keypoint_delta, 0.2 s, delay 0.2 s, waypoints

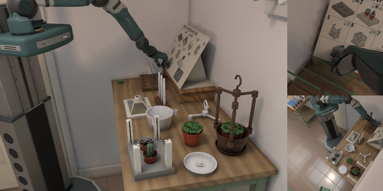R 81 533 1527, -3 90 44, 100 -2 10, 0, tips 15 39 123, 24 53 125, 6 53 125. Base. Camera 652, -2 43 90, 100 5 0

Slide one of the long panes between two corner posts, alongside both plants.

R499460499499500499499500499t501509497i499496498m500494497 B500500500
